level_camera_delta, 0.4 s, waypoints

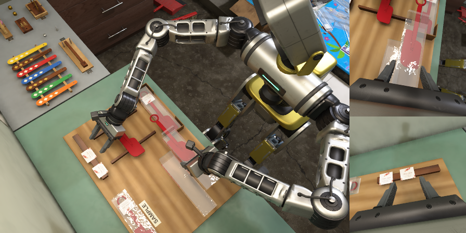R -249 1000 404, -54 71 -45, -65 0 76, 61. L 99 973 338, -32 87 38, 77 0 64, 62. Base. Camera 1065, 4 88 46, 100 -4 0

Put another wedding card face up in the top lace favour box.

R478533481500501501500 L500500500500500500496 B500500500
